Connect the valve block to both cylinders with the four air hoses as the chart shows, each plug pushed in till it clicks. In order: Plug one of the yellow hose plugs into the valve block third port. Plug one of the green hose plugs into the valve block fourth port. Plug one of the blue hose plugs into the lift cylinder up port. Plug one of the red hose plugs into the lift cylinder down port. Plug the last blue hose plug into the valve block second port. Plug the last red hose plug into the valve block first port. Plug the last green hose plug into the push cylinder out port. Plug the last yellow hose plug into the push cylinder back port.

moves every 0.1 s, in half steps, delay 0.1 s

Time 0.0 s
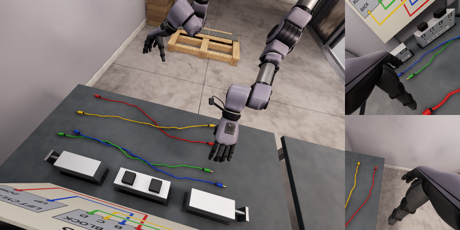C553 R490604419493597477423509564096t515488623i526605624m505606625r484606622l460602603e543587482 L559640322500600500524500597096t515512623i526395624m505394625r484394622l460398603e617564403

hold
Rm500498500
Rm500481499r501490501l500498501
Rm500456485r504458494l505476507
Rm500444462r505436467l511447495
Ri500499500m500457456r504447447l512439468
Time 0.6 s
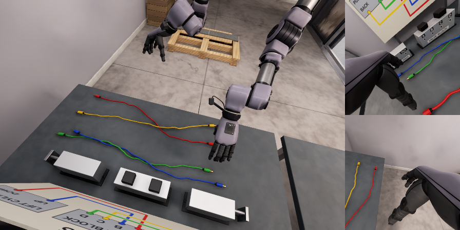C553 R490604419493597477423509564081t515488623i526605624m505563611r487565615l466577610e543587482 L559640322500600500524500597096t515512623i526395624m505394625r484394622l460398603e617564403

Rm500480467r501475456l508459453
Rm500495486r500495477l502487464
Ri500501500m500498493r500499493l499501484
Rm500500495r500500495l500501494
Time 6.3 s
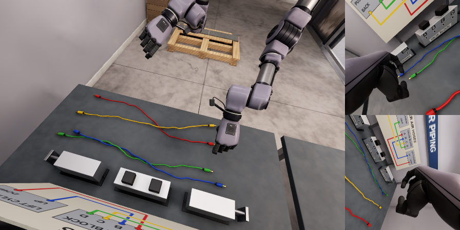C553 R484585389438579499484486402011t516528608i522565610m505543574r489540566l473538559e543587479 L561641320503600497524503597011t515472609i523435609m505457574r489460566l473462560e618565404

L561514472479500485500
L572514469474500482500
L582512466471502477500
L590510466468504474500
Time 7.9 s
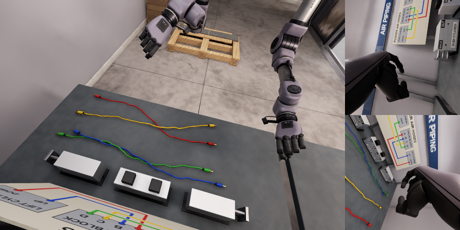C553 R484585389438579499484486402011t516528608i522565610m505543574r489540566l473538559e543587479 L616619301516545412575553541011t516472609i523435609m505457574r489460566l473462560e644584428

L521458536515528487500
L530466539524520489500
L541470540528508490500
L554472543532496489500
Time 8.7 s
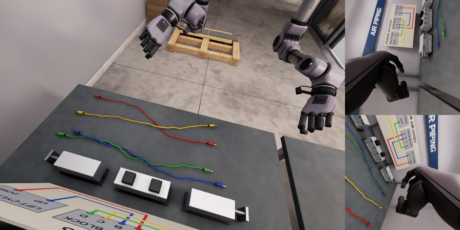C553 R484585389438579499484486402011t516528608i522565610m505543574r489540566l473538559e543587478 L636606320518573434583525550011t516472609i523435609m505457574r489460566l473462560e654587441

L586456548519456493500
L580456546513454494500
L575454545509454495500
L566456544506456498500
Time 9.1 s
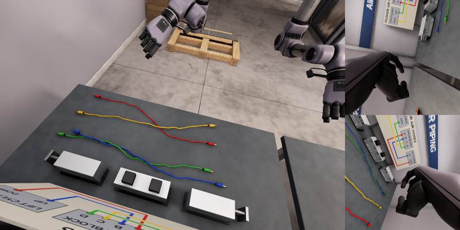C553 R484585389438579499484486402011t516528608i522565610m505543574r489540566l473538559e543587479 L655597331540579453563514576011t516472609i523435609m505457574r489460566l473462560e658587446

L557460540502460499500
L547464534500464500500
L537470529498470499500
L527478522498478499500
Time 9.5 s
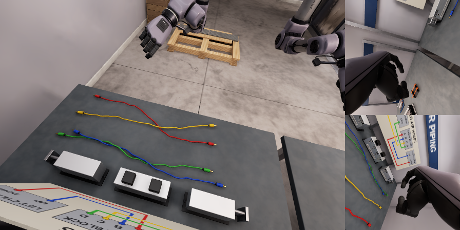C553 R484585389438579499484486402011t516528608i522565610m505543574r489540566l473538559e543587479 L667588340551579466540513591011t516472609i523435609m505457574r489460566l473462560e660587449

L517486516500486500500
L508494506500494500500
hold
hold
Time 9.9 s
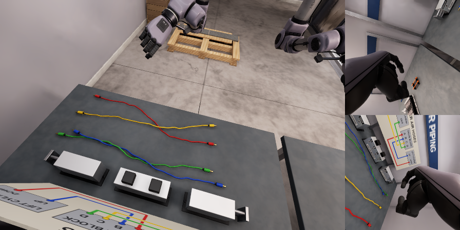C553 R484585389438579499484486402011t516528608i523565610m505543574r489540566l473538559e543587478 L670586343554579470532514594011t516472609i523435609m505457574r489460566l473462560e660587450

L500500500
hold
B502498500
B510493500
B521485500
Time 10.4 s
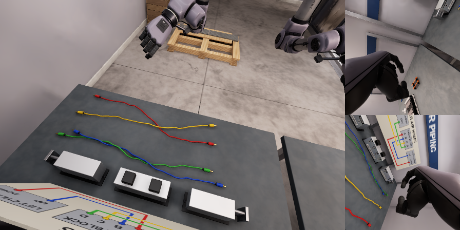C553 R484586389438579499484486402011t516528608i522565610m505543574r489540566l473538559e543587478 L670586343554579470532514594011t516472609i523435609m505457574r489460566l473462560e660587450

B532477500
B541471500
B547467500
R499500498 B550465500
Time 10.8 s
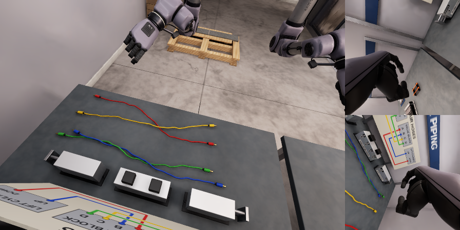C553 R468585375438579499484486402011t516528608i522565610m505543574r489540566l473538559e527587465 L654586329554579470532514594011t516472609i523435609m505457574r489460566l473462560e644587436

B551463500
B548466500
B543470500
B533477500
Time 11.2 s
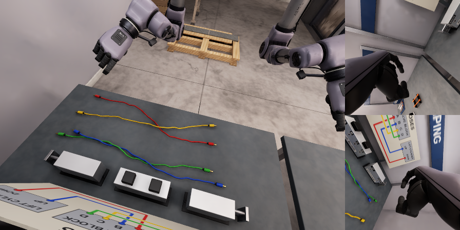C553 R450585360438579499484486402011t516528608i523565610m505543574r489540566l473538559e512587452 L636586314554579470532514594011t516472609i523435609m505457574r489460566l473462560e629587423

L502500501 B522484500
B511492500
hold
hold
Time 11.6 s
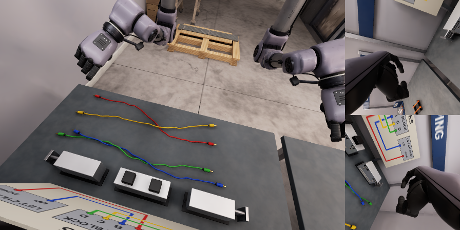C553 R442585353438579499484486402011t516528608i522565610m505543574r489540566l473538559e502587443 L628585307554579470532514594011t516472609i523435609m505457574r489460566l473462560e619587414

hold
hold
hold
hold
R500504500 L500504500
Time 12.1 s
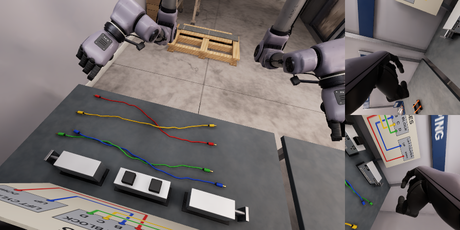C553 R443585354438579499484486402011t516528608i522565610m505543574r489540566l473538559e502587443 L629586308554579470532514594011t516472609i523435609m505457574r489460566l473462560e619587415

R500512500e500512500 L500512500e500512500
R500524500e499526498 L500524500e499526498
R500536500e499538498 L500536500e499538498
R500544500e501542502 L500544500e501542502
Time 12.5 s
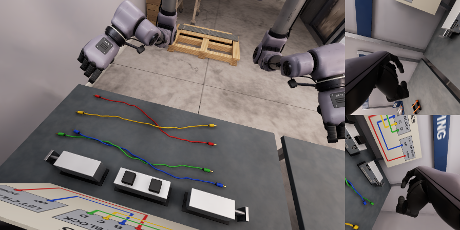C553 R443589354438579499484486402011t516528608i523565610m505543574r489540566l473538559e502589443 L629589308554579470532514594011t516472609i523435609m505457574r489460566l473462560e619589415

R500554500e502544506 L500554500e502544506
R500552500e502542506 L500552500e502542506
R500546500e501542504 L500546500e501542502
R500538500e500540500 L500538500e499540498
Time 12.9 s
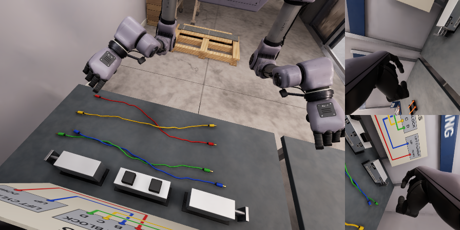C553 R443601354438579499484486402011t516528608i523565610m505543574r489540566l473538559e502600444 L629601308554579470532514594011t516472609i523435609m505457574r489460566l473462560e620600415

R500540500e500542500 L500540500e500542500
R500542500e500542500 L500542500e500542500
R500540500e500542500 L500540500e500542500
R500540500e500542500 L500540500e500542500
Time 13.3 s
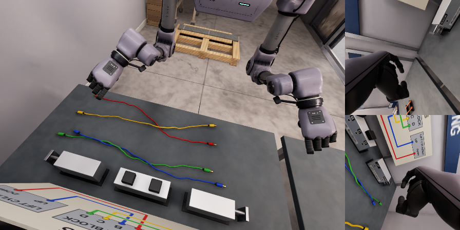C553 R443609354438579499484486402011t516528608i523565610m505543574r489540566l473538559e502607444 L629609308554579470532514594011t516472609i523435609m505457574r489460566l473462560e620607415

R500542500e500542500 L500542500e500544500
R500542500e500542500 L500542500e500542500
R500542500e500542500 L500542500e500542500
R500542500e500542500 L500542500e500542500
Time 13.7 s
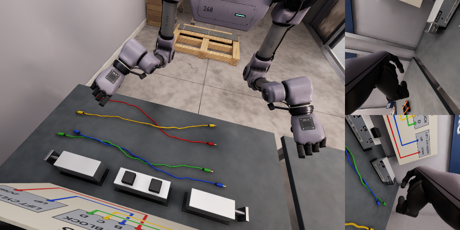C553 R443618354438579499484486402011t516528608i523565610m505543574r489540566l473538559e502616444 L629618308554579470532514594011t516472609i523435609m505457574r489460566l473462560e620616415

R500542500e500542500 L500542500e500542500
R500540500e499542498 L500540500e499542498
R500540500e499542498 L500540500e499542498
R500540500e499542498 L500540500e499542498
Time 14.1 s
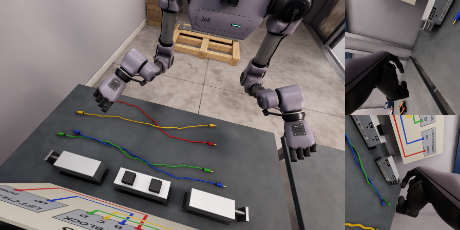C553 R443626354438579499484486402011t516528608i523565610m505543574r489540566l473538559e502625444 L629627308554579470532514594011t516472609i523435609m505457574r489460566l473462560e620625415

R500534500e499542496 L500534500e499542496
R500524500e498536492 L500524500e498536492
R500512500e498520494 L500512500e498520494
hold
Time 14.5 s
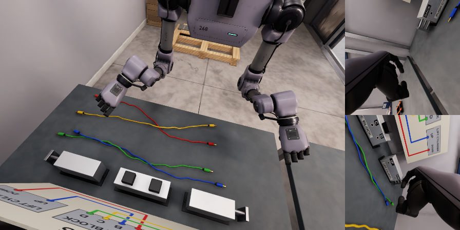C553 R443633354438579499484486402011t516528608i523565610m505543574r489540566l473538559e502634443 L629633308554579470532514594011t516472609i523435609m505457574r489460566l473462560e619634415

hold
R500502500 L500502500
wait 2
R487504506500502500500
R467508516501504502500
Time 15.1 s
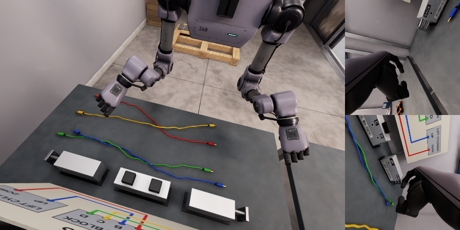C553 R443633354438579499484486402011t516528608i523565610m505543574r489540566l473538559e502634443 L629633308554579470532514594011t516472609i523435609m505457574r489460566l473462560e619634414

R439518528501506504500
R421526537499508504500
R410532542499508502500
R408534543499506502500
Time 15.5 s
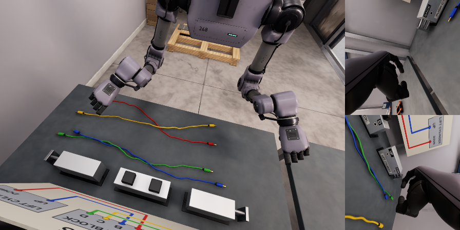C553 R432636359437577502480486403011t516528608i523565610m505543574r489540566l473538559e485631454 L629633308554579470532514594011t516472609i523435609m505457574r489460566l473462560e619634414

R408538543501506504500
R412542542501506504500
R418548540499506502500
R418554540499508502500
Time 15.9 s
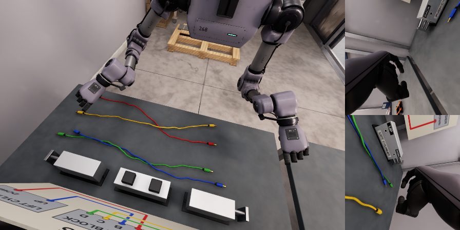C553 R410645369435576506475486404011t516528608i523565610m505543574r489540566l473538559e456611471 L629633308553579470532514594011t516472609i523435609m505457574r489460566l473462560e619634414

R430554532501506504500
R448550523501504504500
R469544515
R482536509498502501500
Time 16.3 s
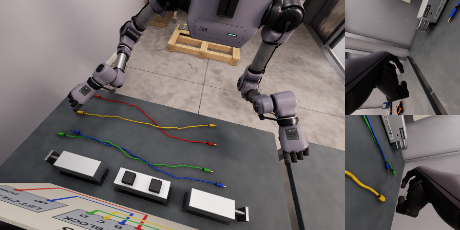C553 R397655375434575508472486405011t516528608i523565610m505543574r489540566l473538559e453608472 L629633308554579470532514594011t516472609i523435609m505457574r489460566l473462560e619634414

R493520504
R498508501
hold
hold
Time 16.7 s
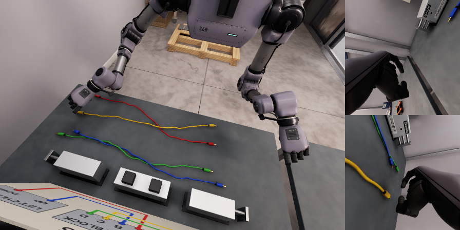C553 R395660376434575508471485406011t516528608i523565610m505543574r489540566l473538559e454610472 L629633308554579470532514594011t516472609i523435609m505457574r489460566l473462560e619634414

R500530500
R500560500502502501500
R502560501
R502542499500500500500
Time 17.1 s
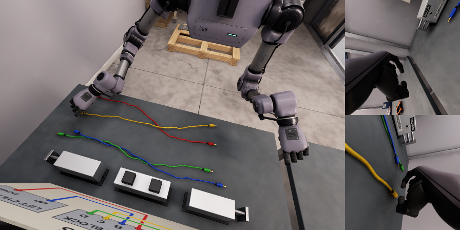C553 R395669376434574510470486406011t516528608i523565610m505543574r489540566l473538559e460616468 L629633308554579470532514594011t516472609i523435609m505457574r489460566l473462560e619634414

R498524501
R500514500
hold
R500504500
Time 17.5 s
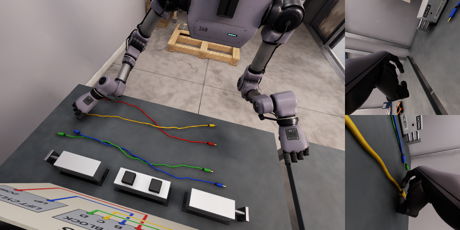C553 R395673376434574509470485406011t516528608i523565610m505543574r489540566l473538559e462617467 L629633308554579470532514594011t516472609i523435609m505457574r489460566l473462560e619634414

hold
hold
R501500502t500502501i500498500
Rt500506501i500495500
Rt500505500
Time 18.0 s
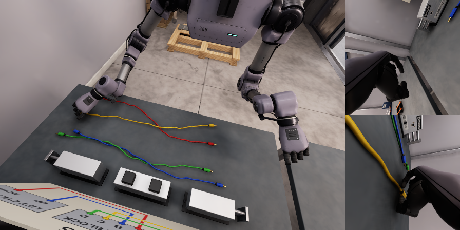C553 R395673377434574509470485406010t516529608i522564610m505543574r489540566l473538559e462618467 L629633308554579470532514594011t516472609i523435609m505457574r489460566l473462560e619634414

Ri499495500
Rt500502500i500495500
Ri500495500
Rt500500499i500497499
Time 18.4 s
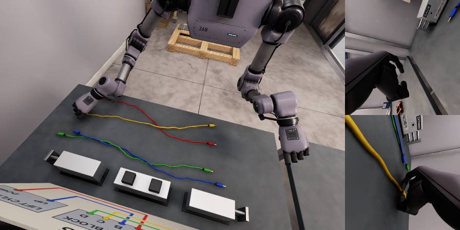C553 R395673376434574509470485406003t515533609i522558610m505543574r489540566l473538559e462617467 L629633308554579470532514594011t516472609i523435609m505457574r489460566l473462560e619634414

Rt501507496i499493495m500500497r500500498l500500498
Rt502514492i499488491r500500497
Rt502511495i500491494m500500497l500500497
Rt501507498i499493497m500500497r500500497
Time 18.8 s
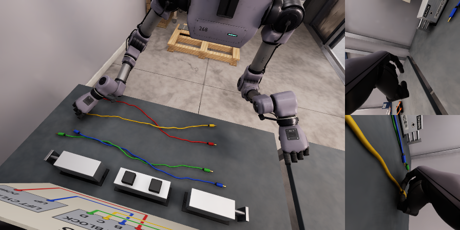C553 R395673377434574509470485406002t515534607i522557609m505543572r489540564l473538558e462617467 L629633308554579470532514594011t516472609i523435609m505457574r489460566l473462560e619634414

Rm500500497r500500497l500500498
R500498500m500500497l500500498
R501488498m500500497r500500497l500500498
R505472496500498500500
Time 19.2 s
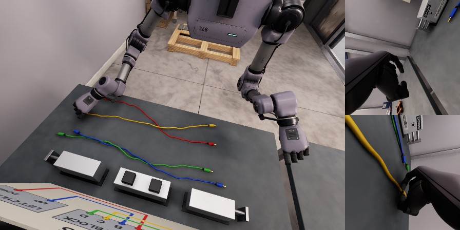C553 R395672377434574509470485406002t515534608i522557610m505544568r489540561l473538555e462617467 L629633308554579470532514594011t516472609i523435609m505457574r489460566l473462560e619634414

R516454489500494500500t502507497m500500497r500501497l500501498
R530442481500488500500
R553438466499480498500m500500497r500501498l500501498
R570442455499474498500
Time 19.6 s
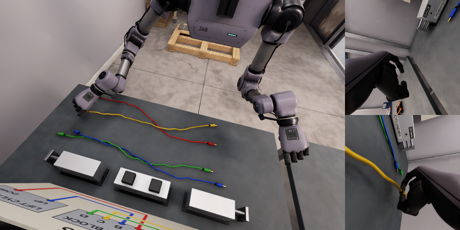C553 R400662373433574505476485404002t515534608i522557610m505544565r488541558l473538553e459614470 L629633308554579470532514594011t516472609i523435609m505457574r489460566l473462560e619634414

R581450448498472499500
R587460446498470499500t502508497i499491495m500501499r500501499l500501499
R590468443499470496500t502510496i499490494
R589474441499470496500t502508497i499491495r500501499
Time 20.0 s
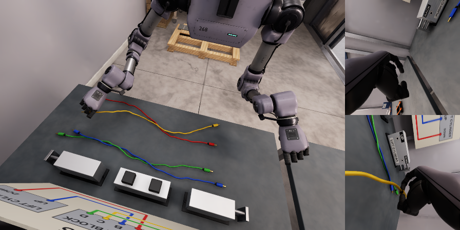C553 R417652362434575490497484401002t515534608i522557610m505544563r488542556l472539552e463617470 L629633308554579470532514594011t516472609i523435609m505457574r489460566l473462560e619634414

R591482441497468497500t502510496i499490494r500501499l500501499
R589486441498468499500t503512495i499488493
R589490441499468496500t503513494i499487492
R591492439499466496500t504515493i499485491
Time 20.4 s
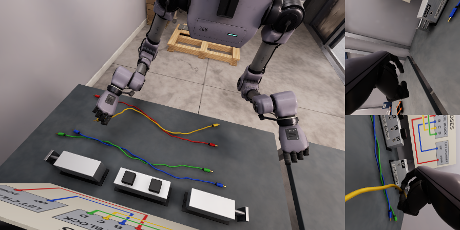C553 R436649349440576475519483403002t514534608i522557610m505545563r488543555l472540551e478627462 L629633308554579470532514594011t516472609i523435609m505457574r489460566l473462560e619634414

R589498441497464497500t504516492i499485490
R588502442497462497500
R584508443499462496500
R582510444499460496500
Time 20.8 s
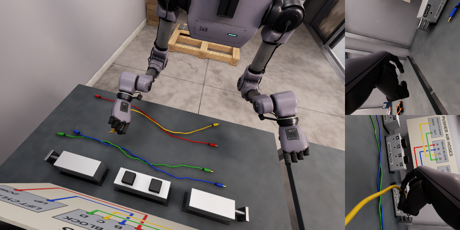C553 R456648336450576459543481412002t514534608i522557610m505545563r488543555l472540550e494633451 L629633308554579470532514594011t516472609i523435609m505457574r489460566l473462560e619634414

R578512445499460496500
R573516448499460496500
R564520453499462496500
R558522455499462496500
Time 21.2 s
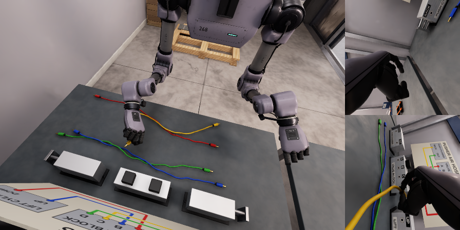C553 R473651324465576446566479428002t514534608i522557610m505545563r488543555l472540550e502634440 L629633308554579470532514594011t516472609i523435609m505457574r489460566l473462560e619634414

R551526459499460496500
R543528461499460496500
R533530462499460496500
R526530461499464496500
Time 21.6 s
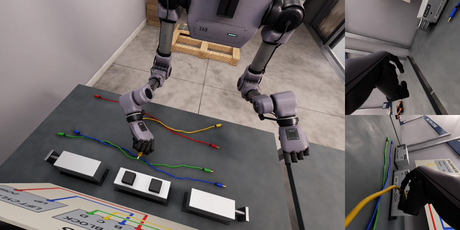C553 R484655314483576437583477450002t514534608i522557610m505545563r488543555l472540550e500634430 L629633308554579470532514594011t516472609i523435609m505457574r489460566l473462560e619634414

R514530461499474498500
R503526460501486498500
R497516468
R496506478
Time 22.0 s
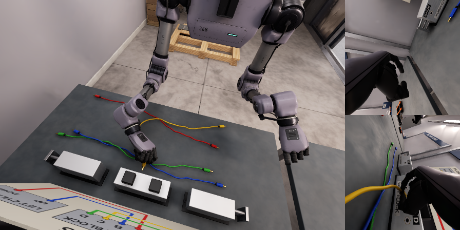C553 R488661305495576435590475464002t514534608i522557610m505545563r488543555l472540550e494631418 L629633308554579470532514594011t516472609i523435609m505457574r489460566l473462560e619634414

R497502490t505513493i499486490
Rt504508497i499490494m500501499
Rt504506497i499492495
hold
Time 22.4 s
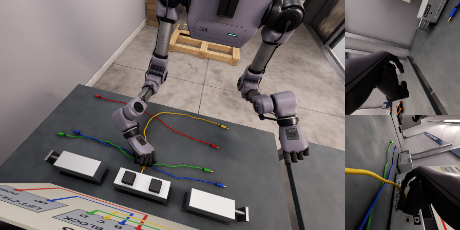C553 R487661303495576435590475464002t515534608i522557610m505545563r488543555l472540550e494630417 L629633308554579470532514594011t516472609i523435609m505457574r489460566l473462560e619634414

hold
hold
Rt502509497i499491495
R498498499t502509496i499491494
R497498497
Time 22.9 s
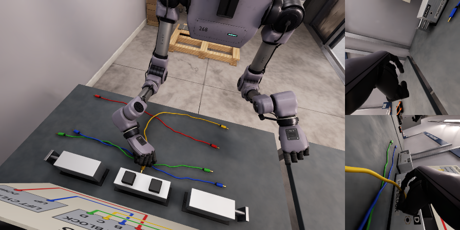C553 R487661303495576435590475464003t516533608i522557610m505546562r488543555l472540550e494631417 L629633308554579470532514594011t516472609i523435609m505457574r489460566l473462560e619634414

R498498494
R498498494
R498498494
R498500494
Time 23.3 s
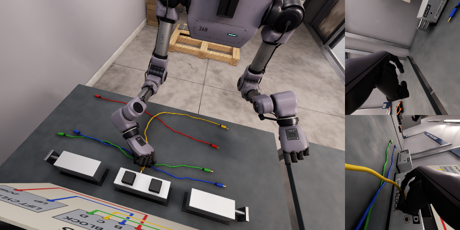C553 R487661302495576435590475464003t516533608i522557609m505546562r488543555l472540550e494630416 L629633308554579470532514594011t516472609i523435609m505457574r489460566l473462560e619634414

R498500492
R500498492
R498498492
R498498494
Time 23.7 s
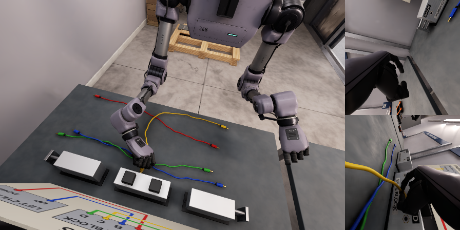C553 R487661301495576435590475464003t516533608i522557609m505546562r488543555l472540550e494630414 L629633308554579470532514594011t516472609i523435609m505457574r489460566l473462560e619634414

R498498492
R498498492t502512495i499489493
Rt502514494i499487492m500500501
Rt503516493i499485490
